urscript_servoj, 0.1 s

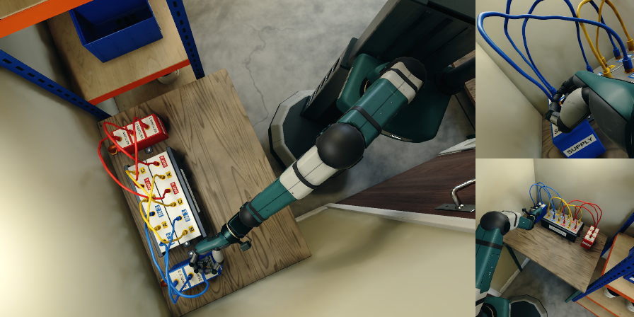R joints 23 58 85 -43 79, 792 -270 137, 93 25 -26, 27 -96 4, 0, tips 18 38 105, 19 53 107, 6 44 69. Torso joints 657. Base. Camera 522 -269 1032, -11 -6 -99, -42 91 -1
servoj([0.3992, 1.0184, 1.4911, -0.7557, 1.3817])
rq_move(255)
set_thumb([0.018, 0.038, 0.105])
set_index([0.019, 0.053, 0.107])
set_middle([0.006, 0.044, 0.069])
set_torso([0.657])
set_base([0.000, 0.000, 0.0000])

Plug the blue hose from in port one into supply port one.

servoj([0.3981, 1.0223, 1.4849, -0.7527, 1.3820])
set_thumb([0.021, 0.057, 0.092])
set_index([0.024, 0.033, 0.093])
set_middle([0.006, 0.044, 0.066])
set_base([0.000, 0.000, 0.0002])
